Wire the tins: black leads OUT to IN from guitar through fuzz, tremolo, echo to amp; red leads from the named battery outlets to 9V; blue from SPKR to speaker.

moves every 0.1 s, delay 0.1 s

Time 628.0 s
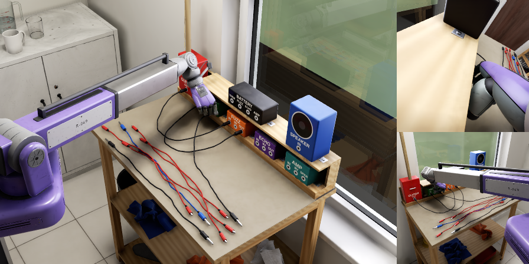C538 R512793663515597517548508412000t518537604i519559606m507532570r492529564l483531556e474740657

R506502501
R506502501
hold
hold
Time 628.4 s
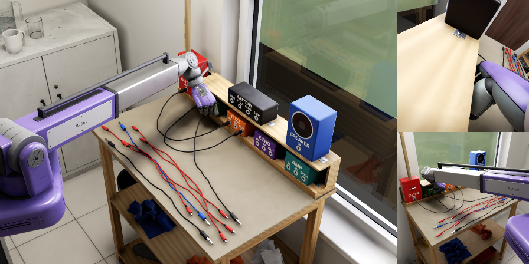C538 R513793663515597517548508412000t518537604i519559606m507532570r492529564l483531556e474740657

R504502500
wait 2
R499502496500499501500
R493503492500498502500
R483504485499496503500
R474504478498495503500
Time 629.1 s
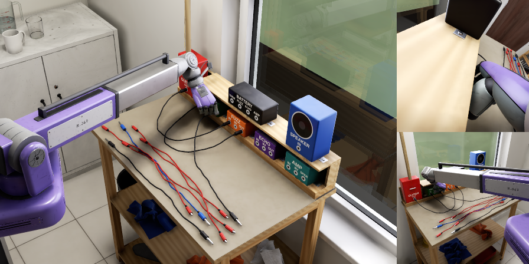C538 R512793663514598517549508413000t521537604i519558606m507532570r492529564l483531556e473739656

R468504475497494503500t499526478i506475475
R468504475497495503500
R475503480498496503500t498528476i506478478
R483501487499497502500t500525479i505481481
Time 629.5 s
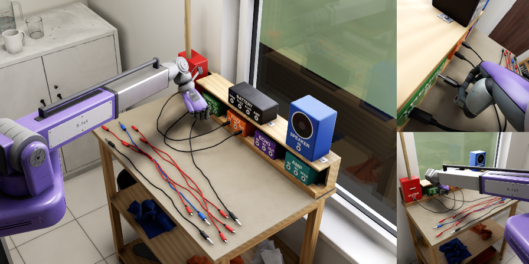C538 R501795655509599515556507418000t522540603i520551601m507532570r492529564l483531556e464740647

R492500493
R497499497t499522482i504483484r500500498
Rt499518486i504485487m500500498l500500499
Rt498514490i503488491r500499497
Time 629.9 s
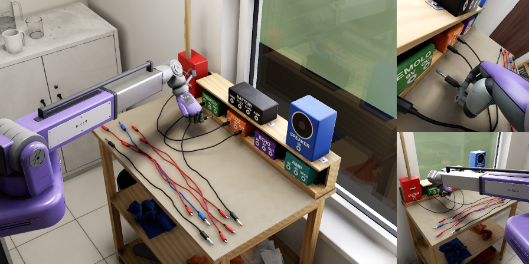C538 R497795652507599514559508419000t522541604i520551602m507532570r492529564l483531556e460740644

Rt498512491i503489492m500500499r500500498
R501498499501498499500t498513491r500500499l501500501
R502496500503494497500m500500501r500501500
R503495501504493495500
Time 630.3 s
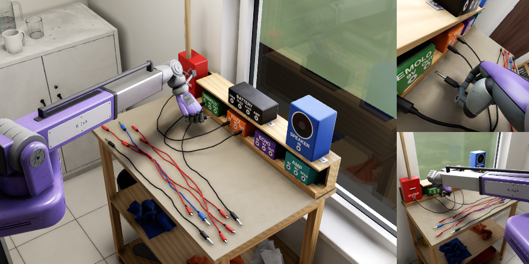C538 R497795652507599514559508420000t522541604i520552602m507532569r492528562l482531555e460740644

R504496502504494496500
R504498503502496498500l501500501
R505499503501498499500r499500500
R506499503
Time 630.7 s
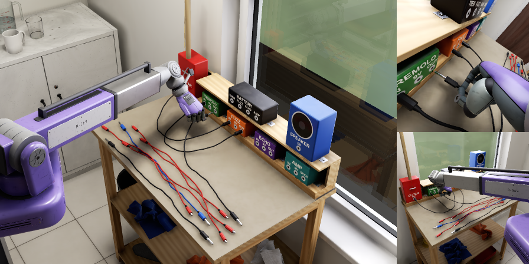C538 R499794653510598519566508425000t522541604i520552602m507532569r492529563l483531556e458740641

R506498503
R506498504
R507499505t498512491i503489492
R508499505t497509494i502492494m500501502l501500502
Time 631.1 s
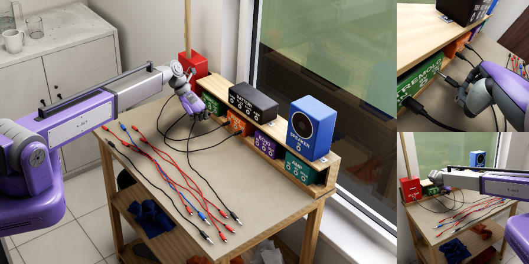C538 R501794655510597520567508426000t522541604i520552602m507532569r492529563l483531556e460740643

R508499504t496505496i501495496m499501504r500501501l501500504
R506499503t496504497i501496497m499501506r500501504l501500506
R504499503m499501507r500501505l500500507
R503499502m500501507r499500505l500501506
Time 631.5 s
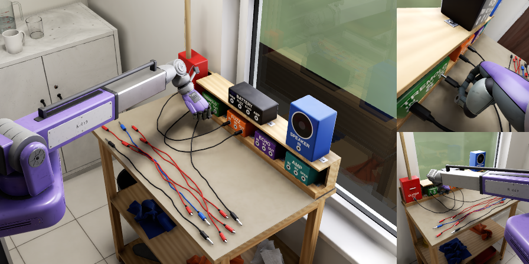C538 R504794657510597520566508426000t522541604i520552602m507533573r492529566l483531558e463740645

Rr499500503l500501505
Ri501495497m500501503r500500502
Rt497505496i501494496
Rt497506496
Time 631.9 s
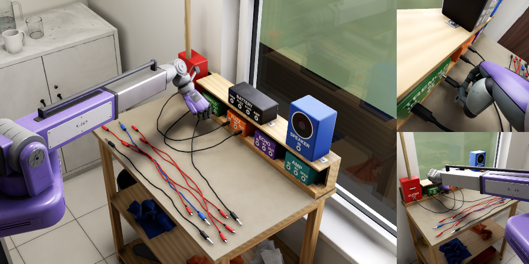C538 R505794657511597520566508426000t522541605i520552602m507534580r492530572l482531564e464740645

Rm500500501
R501499500t496503497i499497498m500500502r499500501l500500502
R499499499t496497499i498505501m500501505r499501503
Rt497492500i497512503m500502506l500501502
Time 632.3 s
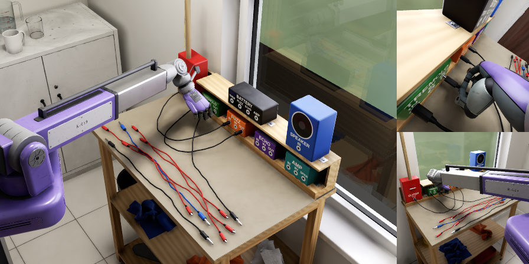C538 R505794657511597520566508426000t519540604i521550601m507534581r492530573l482531565e464740645

Rt498492501i498512503r500501503l500501502
R498499498r500501503l500501502
R498499498501501500500t500498500l500501502
R498499498501502499500l500500503
